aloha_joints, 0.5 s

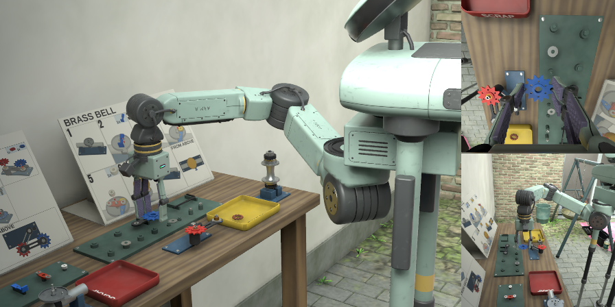R joints 52 107 -81 104 -72 95 -24, 705 22 85, 1 0 -100, 98 -21 1, 50. Torso joints 619. Camera -90 1233 675, 41 -86 -30, -91 -42 -4
[0.903, 1.870, -1.406, 1.807, -1.250, 1.650, -0.416, 0.42, 0.619]

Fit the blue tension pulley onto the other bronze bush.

[1.241, 1.850, -1.269, 2.126, -1.174, 1.671, -0.411, 0.37, 0.619]
